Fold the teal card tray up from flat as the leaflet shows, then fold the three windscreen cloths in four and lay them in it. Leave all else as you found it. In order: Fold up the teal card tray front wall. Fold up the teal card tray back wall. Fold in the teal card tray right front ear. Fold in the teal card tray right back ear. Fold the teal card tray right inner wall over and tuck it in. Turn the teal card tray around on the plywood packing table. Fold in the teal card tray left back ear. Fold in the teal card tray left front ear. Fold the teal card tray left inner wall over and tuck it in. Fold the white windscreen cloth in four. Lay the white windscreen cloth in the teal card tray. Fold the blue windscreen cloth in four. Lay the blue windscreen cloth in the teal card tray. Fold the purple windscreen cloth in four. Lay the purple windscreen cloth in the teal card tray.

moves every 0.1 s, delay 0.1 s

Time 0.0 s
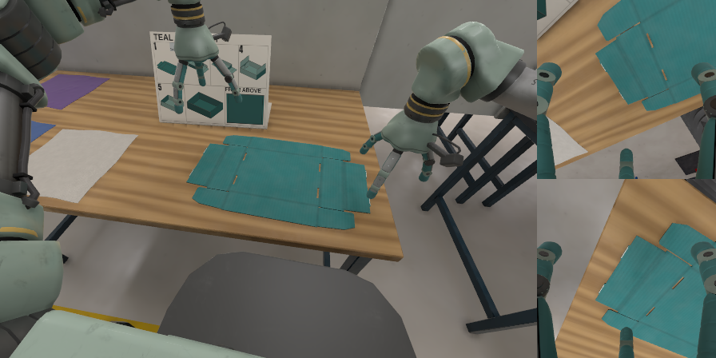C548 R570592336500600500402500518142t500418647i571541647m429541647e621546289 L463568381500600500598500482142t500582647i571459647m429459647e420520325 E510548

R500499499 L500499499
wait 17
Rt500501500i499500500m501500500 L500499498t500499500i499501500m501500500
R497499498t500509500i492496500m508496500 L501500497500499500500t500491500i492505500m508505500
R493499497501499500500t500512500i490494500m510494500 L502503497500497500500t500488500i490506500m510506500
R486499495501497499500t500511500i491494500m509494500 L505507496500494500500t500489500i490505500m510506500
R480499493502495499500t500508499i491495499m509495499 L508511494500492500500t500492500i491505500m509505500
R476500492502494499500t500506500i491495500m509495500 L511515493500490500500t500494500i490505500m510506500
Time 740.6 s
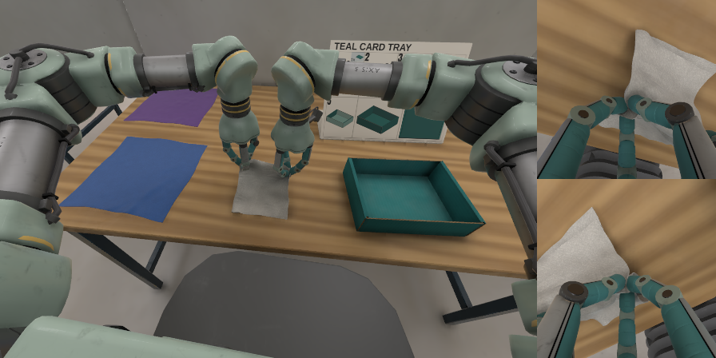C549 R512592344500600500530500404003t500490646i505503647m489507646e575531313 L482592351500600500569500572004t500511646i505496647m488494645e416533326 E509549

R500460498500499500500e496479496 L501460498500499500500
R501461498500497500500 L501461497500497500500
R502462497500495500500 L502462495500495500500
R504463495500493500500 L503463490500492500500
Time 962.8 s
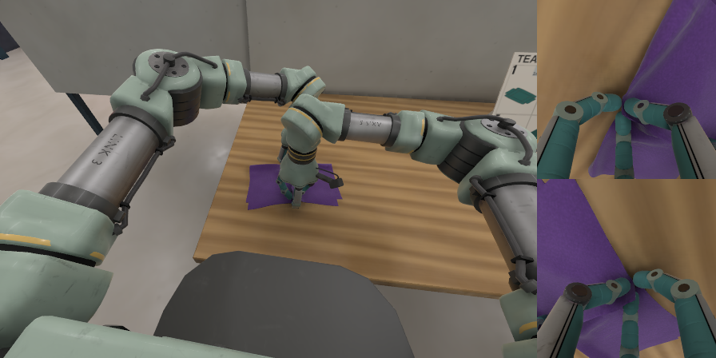C549 R519616334500600500410500455007t500496643i515508646m492510642e585557311 L520616365500600500584500445021t500517645i517490646m484491645e461541330 E509549

Lt500526501i515493501
Lt500515500i504497500m488494501
Lt500496499i491504497m506502498
Lt500481497i480511493m519509494
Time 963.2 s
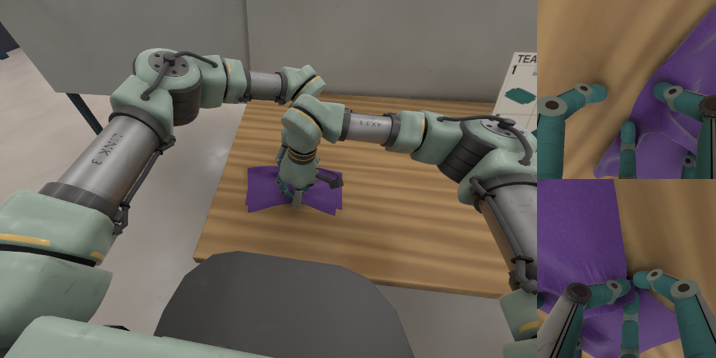C549 R519617334500600500410500455007t500496643i515509646m492511642e585557311 L520616365500600500584500445052t500541646i527485646m473487646e461541330 E509549

Lt500473494i473515488m528514488
Lt500479494
Lt500487496i488507494m513507493
Lt500497501i498500501m503500501
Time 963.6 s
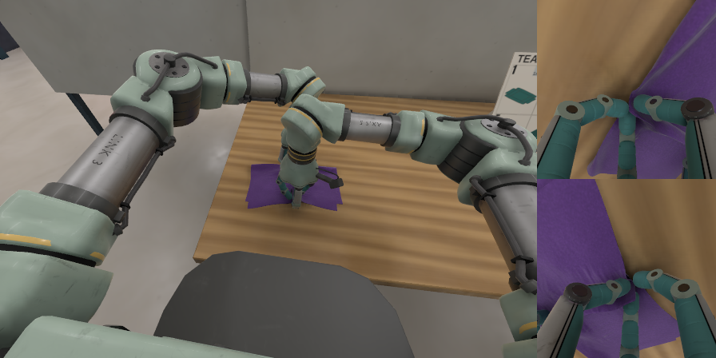C549 R519616334500600500410500455007t500496643i515508646m492511642e585557311 L520617365500600500584500445002t500516640i506498638m495499638e461541330 E509549

L500497499t500502503i502498504m499498504
Lt500503503i504497504m497497504
L499497499i503497503m498498503
Lt500501502i502498503m498498503
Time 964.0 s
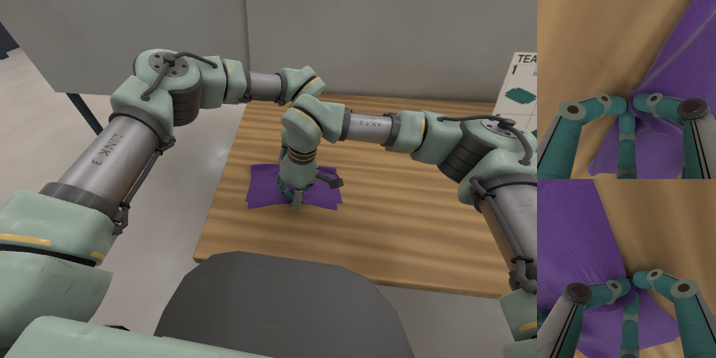C549 R519616334500600500410500455007t500496643i515508646m492511642e585557311 L520617365500600500584500445009t500518644i509495642m492496642e461541330 E509549

L499497498t500502502i502498503m498498503
Li502499502m498498502
L500497499
L500496499i501499501
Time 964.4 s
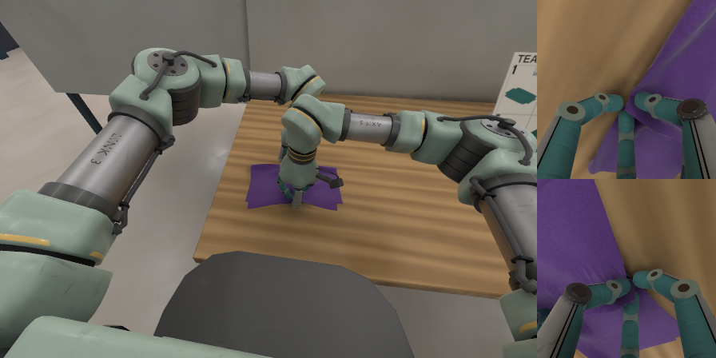C549 R519616334500600500410500455007t500496643i515508646m492511642e585557311 L520616365500600500584500445013t500519645i511493645m490494645e461540330 E509549

L499495500i501499501m499500501
L498493500t500501501i501499501m499500501
L497492501m499500501
L496490502
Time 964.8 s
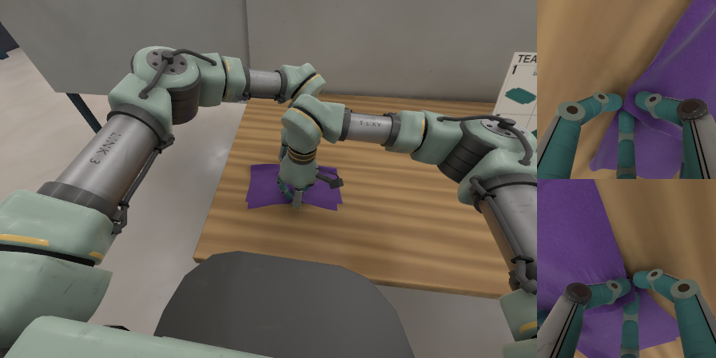C549 R519616334500600500410500455007t500496643i515508646m492511642e585557311 L520615365500600500584500445016t500520646i512493646m489494646e461539330 E509549

L495489503t500501501i506497501m492496501
L495489503t500507500i512493501m487493500
L496490502t500507500m488493500
L497493501
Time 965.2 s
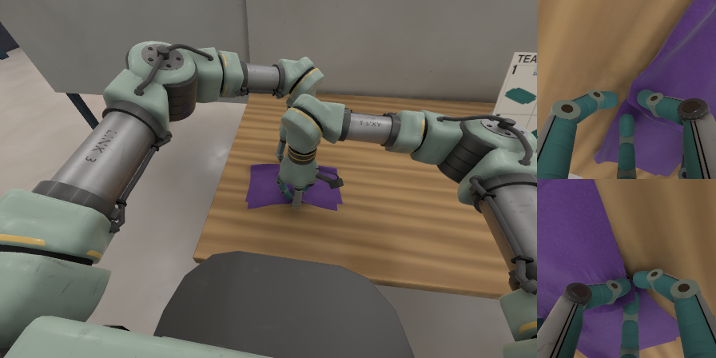C549 R519616334500600500410500455007t500496643i515508646m492511642e585557311 L519612366500600500584500445033t500526647i521488647m479488646e460538330 E509549

hold
hold
hold
L500499498t500499500i499501500
L500500497t500495499i494504498m505503499
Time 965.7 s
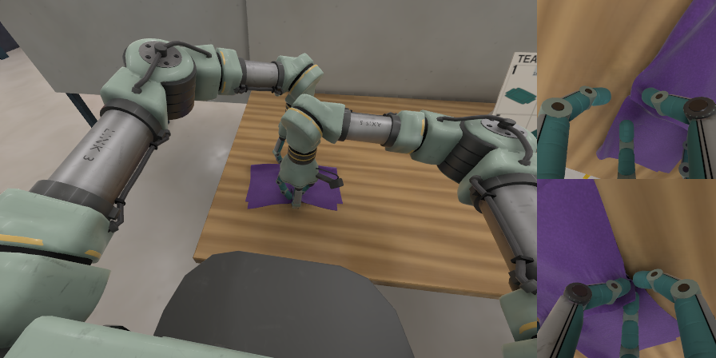C549 R519616334500600500410500455007t500496643i515508646m492511642e585557311 L518611366500600500584500445040t500528647i524486647m476486646e460537330 E509549

L501502495501499500500t500498500i498501500m502501500
L501503494501498500500t500495499i494504498m506504498
L501505493t500501501i502499501m499499501
L501506494501498500500t500502500
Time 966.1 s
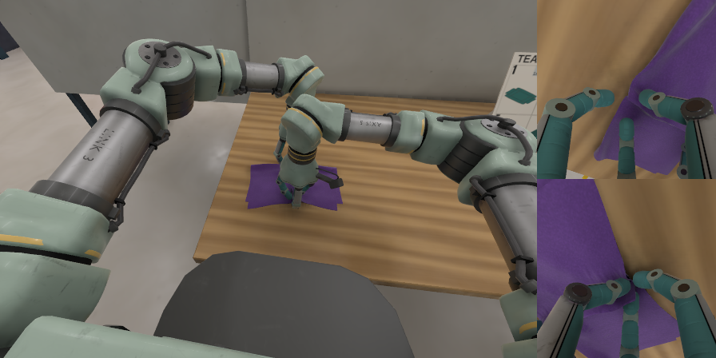C549 R519616334500600500410500455007t500496643i515508646m492511642e585557311 L519612365500600501584501446030t500523646i519489646m480489646e459538330 E509549

L501506495501498500500i503498501
L501507497t500501500
L500507498
L500507499
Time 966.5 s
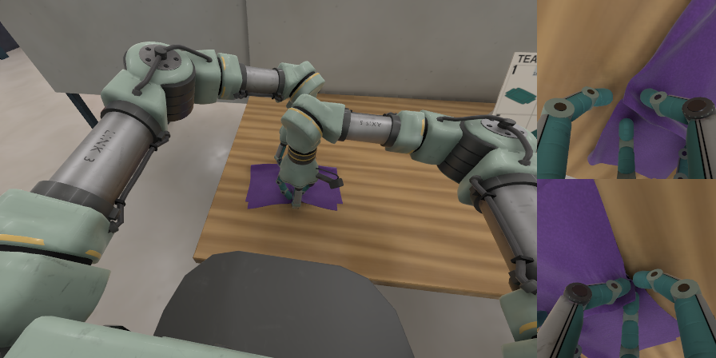C549 R519616334500600500410500455007t500496643i515508646m492511642e585557311 L519615364500600501585501448036t500526647i522487647m478487647e459539330 E509549

L499506499
L499504499
hold
hold
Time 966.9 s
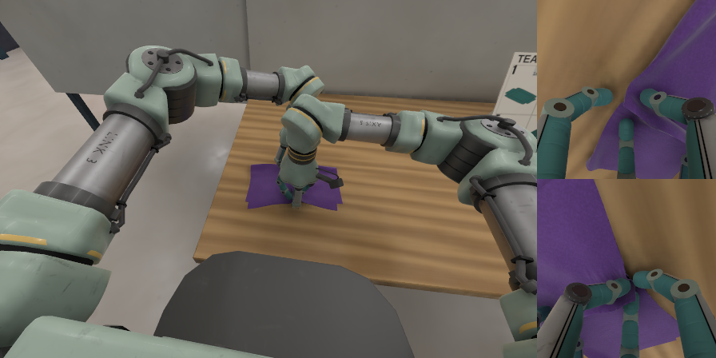C549 R519616334500600500410500455007t500496643i515508646m492511642e585557311 L519616364500600501585501448036t500526647i522487647m478487647e459540330 E509549

Lt500496500i496502500m504502500
L500502498t500495500i495503500m505503500
Lt500495500
Lt500495500i495503500m504503500
Lt500495500i495503500m504503500
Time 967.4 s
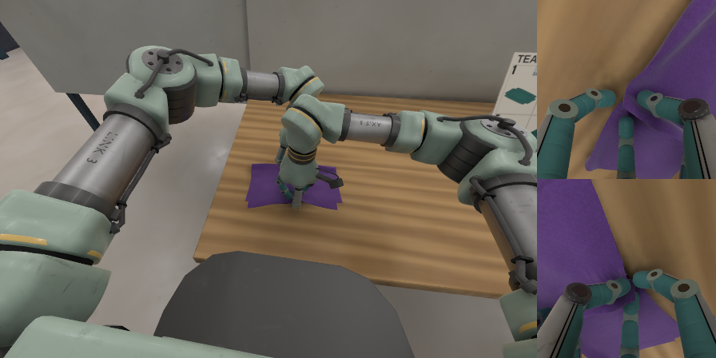C549 R519617334500600500410500455007t500496643i515508646m492511642e585557311 L519616364500600501585501448026t500521647i518490647m482489647e459540330 E509549

Lt500495500i495503500m504503500
Lt500495500i495503500m504503500
Lt500495500i495503500m505503500
Lt500494500i495503500m505503500
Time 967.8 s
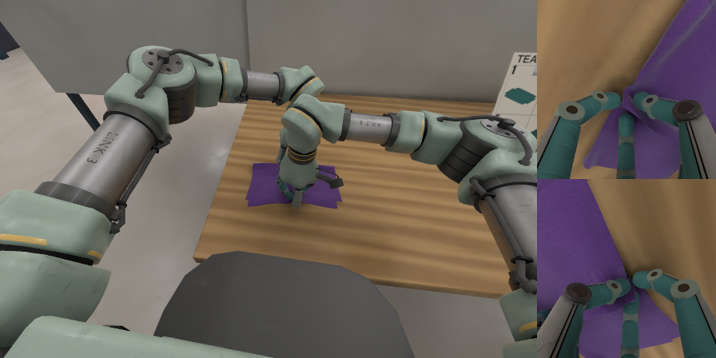C549 R519617334500600500410500455007t500496643i515508646m492511642e585557312 L519616364500600501585501448017t500517647i513493647m485490647e460540330 E509549

Lt500494499i495503499m505504499
Lt500499499i494504499m501501499
Li493504499m500501499
hold
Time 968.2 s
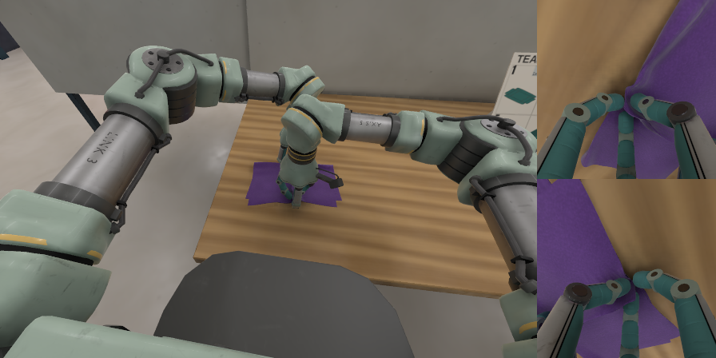C549 R519617334500600500410500455007t500496643i515508646m492511642e585557312 L520616364500600501585501448010t500514647i509495648m487492647e460540330 E509549

Li493504499
Li493504499
Lt500496499i493504496m504502498
Lt500489495i485508489m514508493
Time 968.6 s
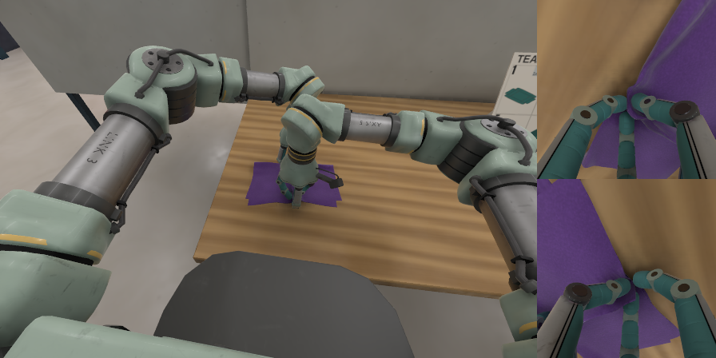C549 R519617334500600500410500455007t500496643i515508646m492511642e585557311 L519616365500600502585501448008t500515647i505498648m486493647e460540330 E509549

Lt500482490i478513481m522512486
L498501499t500481489i478514480m521512485
Lt500482490m519510487
hold
hold
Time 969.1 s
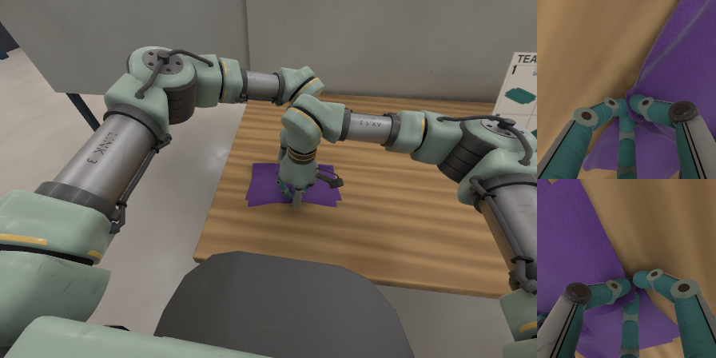C549 R519616334500600500410500455007t500496643i515508646m492511642e585557311 L519616364500600501585501448000t500512645i502497646m492496644e459540330 E509549

hold
L499501499
hold
L499501498
hold
Li478515481
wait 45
Li502501498
Li506499500
Li506499500
Li506499500
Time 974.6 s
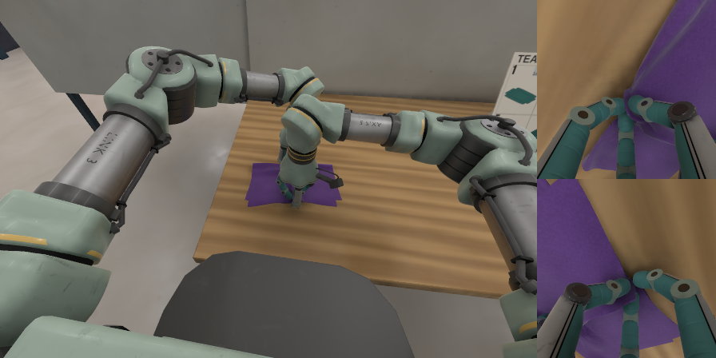C549 R519616334500600500410500455007t500496643i515508646m492511642e585557311 L519616364500600501585501448001t500510645i506494646m495494643e459540330 E509549

Li506499500
Li506499500
Li507498500
Li508499500
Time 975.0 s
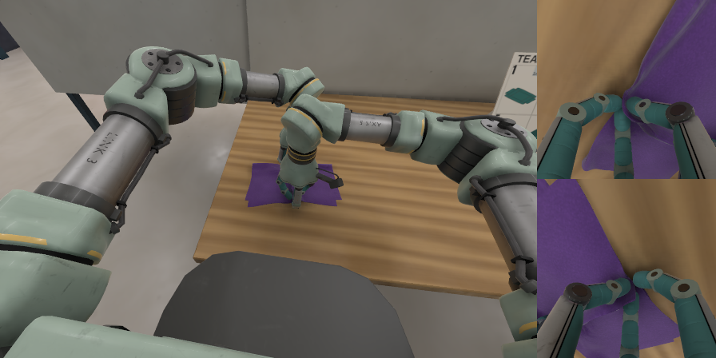C549 R519616334500600500410500455007t500496643i515508646m492511642e585557311 L519617364500600501585501448004t500508644i512492646m498493642e459540330 E509549

Li508499501
Li509498501
Li508497502
Li506497503
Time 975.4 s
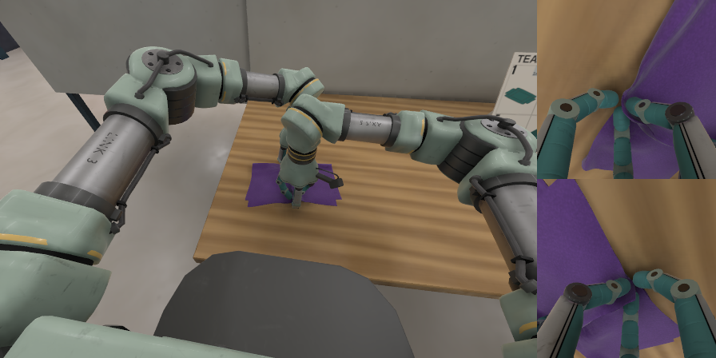C549 R519616334500600500410500455007t500496643i515508646m492511642e585557311 L519617364500600501585501448008t500508644i519491646m499493642e459540330 E509549

Li499498502
Li494499501
Li492498501
Lt500490495i492497500m507511494
Lt500486493i497499500m507510493
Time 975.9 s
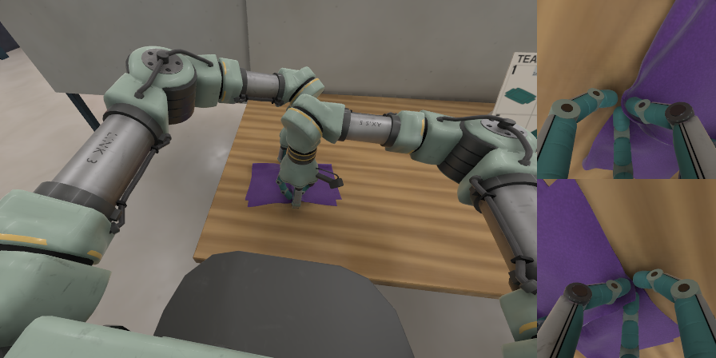C549 R519617334500600500410500455007t500496643i515509646m492511642e585557311 L519616364500600502585501448006t500508644i516490647m499493642e459540330 E509549

Li501500499
Lt500485492i505501499m507511493
Li507502499
Li508502500
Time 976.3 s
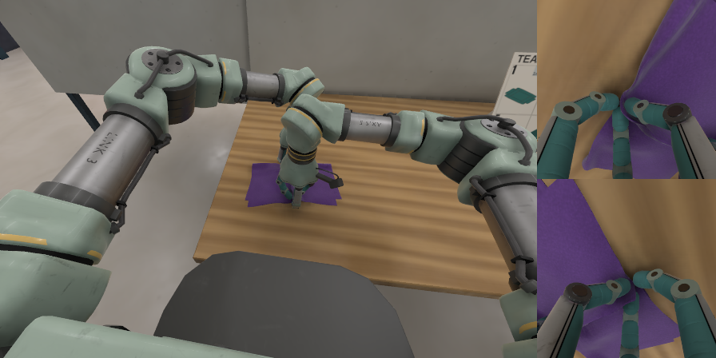C549 R519616334500600500410500455007t500496643i515508646m492511642e585557311 L519617364500600502585501448006t500506644i516491646m499491642e459540330 E509549

Li502500501
Li498499501
Li495498501
Li492497501
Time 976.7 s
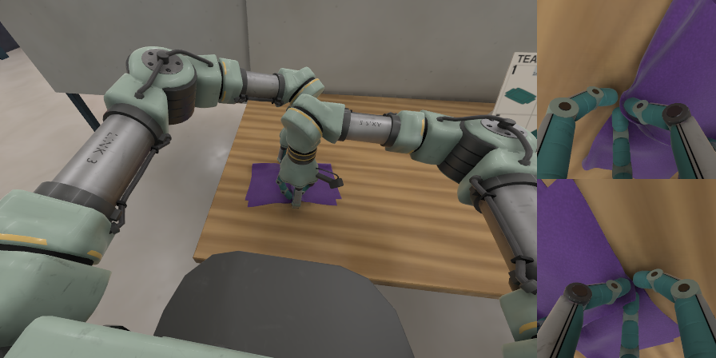C549 R519616334500600500410500455007t500496643i515509646m492511642e585557311 L519616364500600502585501448008t500506644i519492646m499491642e459540330 E509549

Li491496501
Li492496501
Li495496500
Li499497500
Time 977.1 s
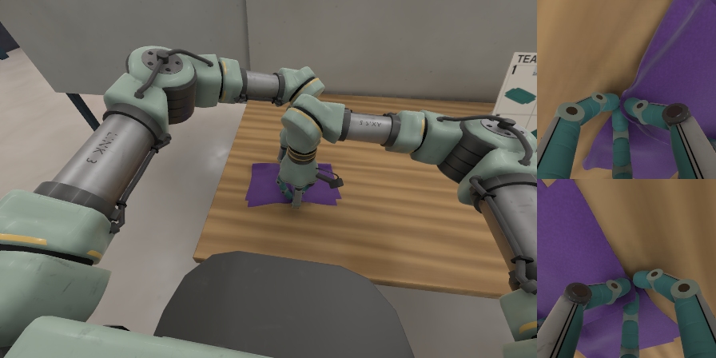C549 R519616334500600500410500455007t500496643i515509646m492511642e585557311 L520616364500600502585501448005t500506644i511489647m499491642e459540330 E509549

Li505498499
Li508501500
R500500499 L499500499i509504499
R500499499 L499498499i511505500
R500496499 L499496499i509504500
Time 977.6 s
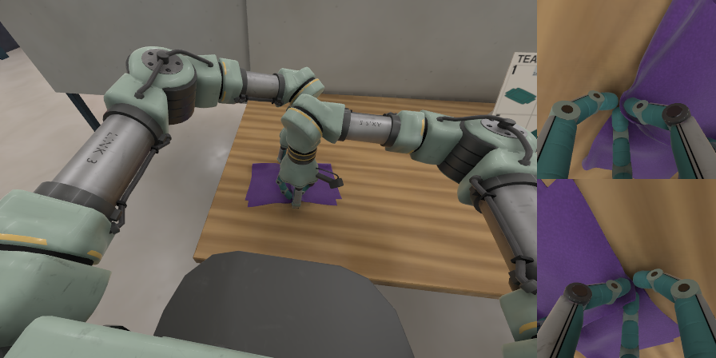C549 R519616334500600500410500455007t500496643i515508646m492511642e585557311 L519616364500600501585501448008t500506644i518491646m499491642e459540330 E509549

R500493499 L499493499499501500500i500499501
R500488499 L500489499i494497501
R500484498 L500485499
R500481498 L500481499499501500500i495499500
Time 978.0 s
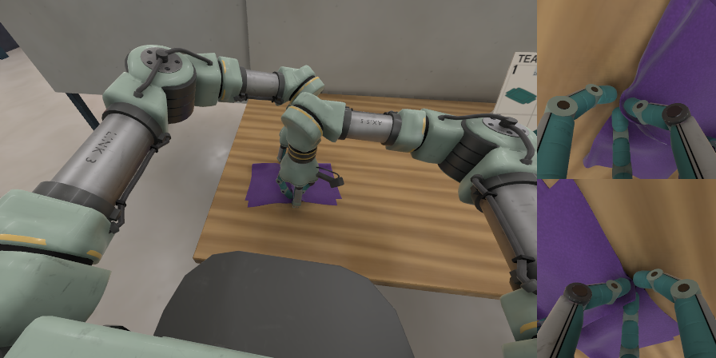C549 R519615334500600500410500455007t500496643i515509646m492511642e585555311 L519615364500600500585500447009t500506644i520491647m499491642e459539330 E509549

R499479498 L500478499
R499476499 L500476499
R499474499 L500474499
R500471499 L500471499
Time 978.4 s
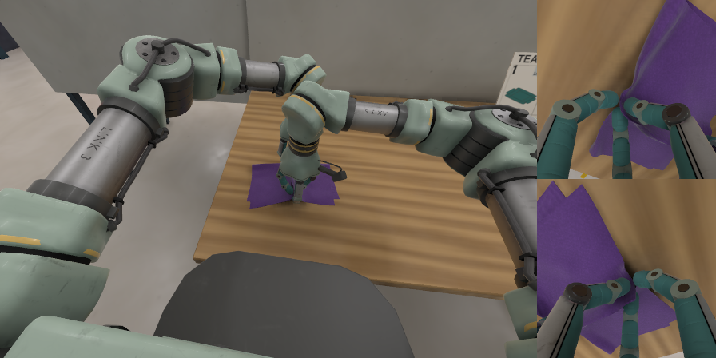C549 R519609334500600500410500455007t500496643i515509646m492511642e585551311 L519609364500600500585500447007t500506644i517491647m499491642e459535329 E509549

R500470499 L499469499
R500472499 L499471499
R500477499 L499476499
R499484498 L500484499
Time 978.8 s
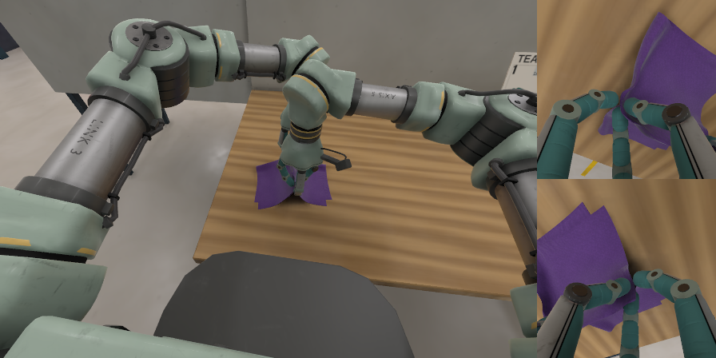C549 R519600334500600500410500455007t500496643i515509646m492511642e585545311 L519601364500600500584500446007t500506644i517491647m499491642e459530328 E509549

hold
hold
hold
hold
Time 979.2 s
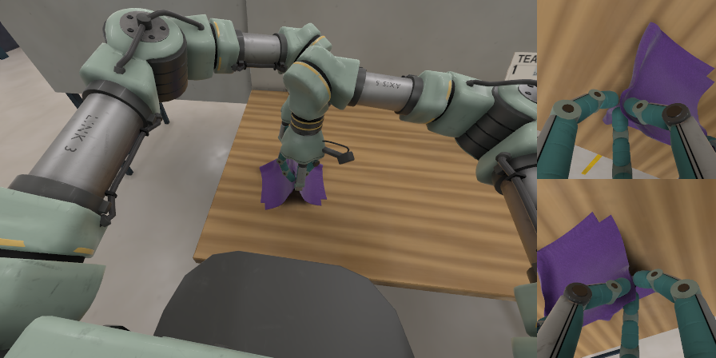C549 R519598334500600500410500455007t500496643i515509646m492511642e585544311 L520598364500600500585500447007t500506644i517491647m499491642e460528328 E509549

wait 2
R500495499 L499495498
R500491499 L499491499
R500483499 L499483499
R500476499 L499476499
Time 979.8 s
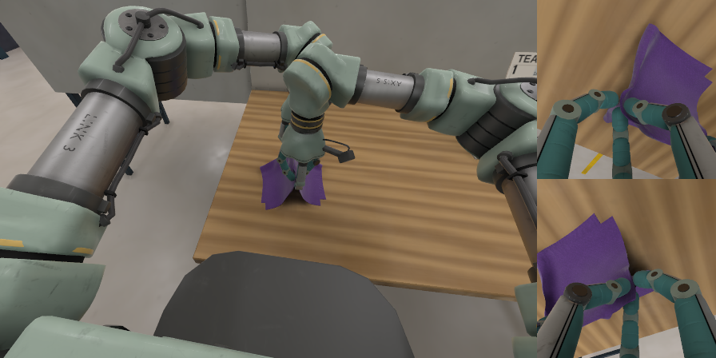C549 R519596333500600500410500455007t500496643i515509646m492511642e584542311 L519596364500600500585500447007t500506644i517491647m499491642e460527327 E509549

R500471499 L500470499
R500467499500499500500 L499467498
R500465498500497500500 L499465498500498500500
R501464498500495500500 L497464499500495500500
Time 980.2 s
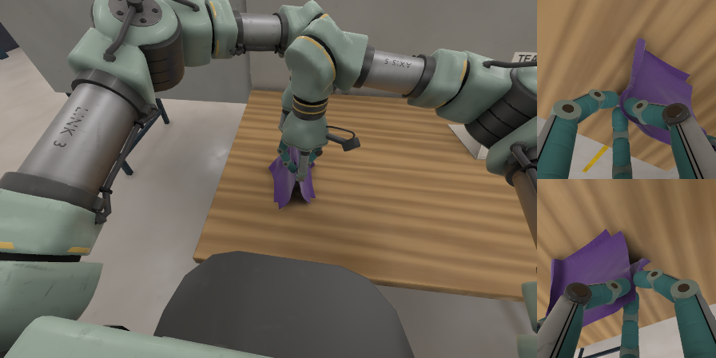C549 R519587334500600500411500455007t500496643i515509646m492511642e584536310 L519587364500600500585500447007t500506644i517491647m499491642e460522326 E509549

R503465498500492500500 L496465499500492500500
R505467499500490500500 L494467499500489500500
R507472500500487500500 L493472498500487500500
R508477500500484500500 L493477498500484500500
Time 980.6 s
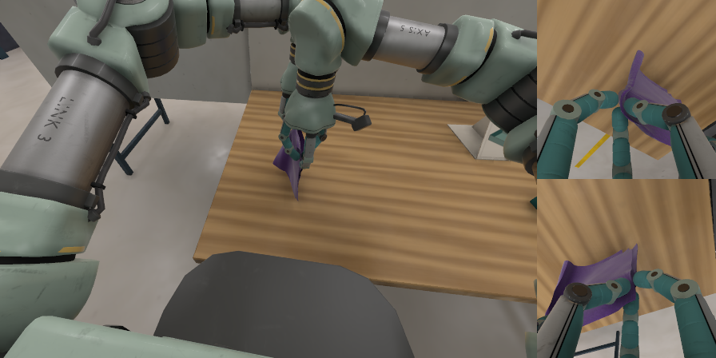C549 R520577334500600500415500447007t500496643i515509646m492511642e584528308 L518577364500600500589500455007t500506644i517491647m499491642e460517323 E509549

R509482500500482500500 L493482498500482500500
R510484501500481500500 L493484498500481500500
R512486503500481500500 L493486498500481500500
R512487504500481500500 L492487497500481500500
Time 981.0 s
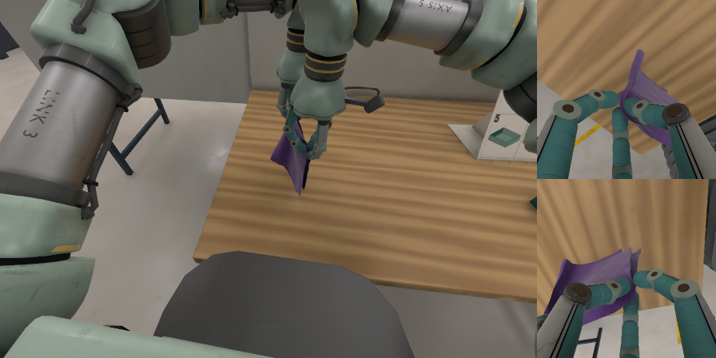C549 R523572334500600500427500432007t500496643i515509646m492511642e586524306 L516573364500600499596500472007t500506644i517491647m499491642e459514322 E509549

R513488504500481500500 L492488497500481500500
R513489505500481500500 L493489496501481500500
R514489506500481500500 L493490496500480500500
R514490506500481500500 L493490496500480500500
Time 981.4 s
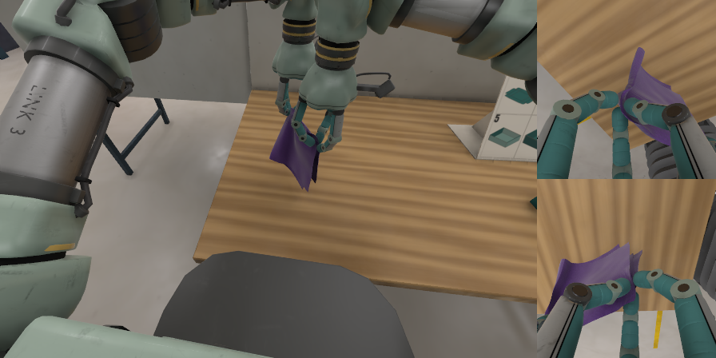C549 R527569336500600500442500419007t500496643i515509646m492511642e588521304 L514569363500600500600500492007t500506644i517491647m499491642e456512322 E509549

R514491507500480499500 L493491497500480500500
R513491507500480499500 L494491496500481500500
R512492508500480500500 L494492496500481500500
R511492508500481500500 L495492496500481500500
